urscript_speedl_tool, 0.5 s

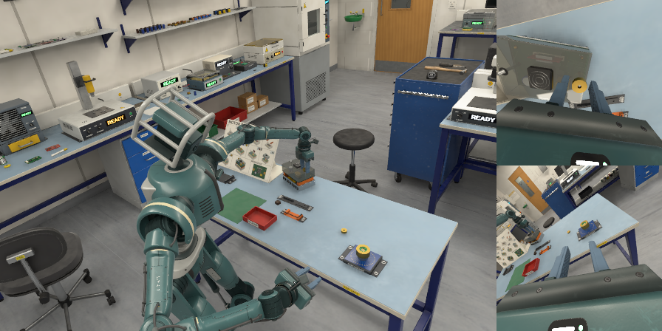R 99 870 784, 64 31 71, 63 32 -71, 36. L 192 985 1622, -1 100 1, 41 1 -91, 38. Base. Camera 1883, -6 50 87, 99 12 0

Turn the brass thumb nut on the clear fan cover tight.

speedl(in_tool([0.000, 0.000, 0.000, 0.00, 0.00, 0.00]), a=5) # right
rq_move(171) # right
speedl(in_tool([0.000, 0.000, 0.000, 0.00, -0.01, -0.76]), a=5) # left
rq_move(166) # left
set_base([0.000, 0.000, 0.000])
